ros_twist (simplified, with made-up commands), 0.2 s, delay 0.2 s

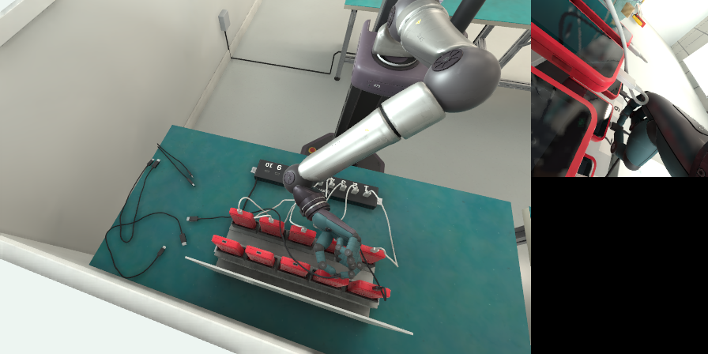R 719 -57 214, 100 7 4, -7 100 6, 1, tips 17 34 106, 19 57 110, 6 45 63, -10 43 56, -22 41 51. Base. Camera 790 -157 754, -42 -18 -89, -29 96 -6

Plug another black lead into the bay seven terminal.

twist: {linear: {x: -0.001, y: 0.002, z: 0.004}, angular: {x: 0.00, y: 0.00, z: 0.00}}
gripper: {position: 0.000}
thumb: {thumb_x: 0.000, thumb_y: 0.000, thumb_z: 0.000}
index: {index_x: 0.000, index_y: 0.000, index_z: 0.000}
middle: {middle_x: 0.000, middle_y: 0.000, middle_z: 0.000}
ring: {ring_x: 0.000, ring_y: 0.000, ring_z: 0.000}
little: {little_x: 0.000, little_y: 0.000, little_z: 0.000}
cmd_vel: {linear: {x: 0.000, y: 0.000}, angular: {z: 0.00}}
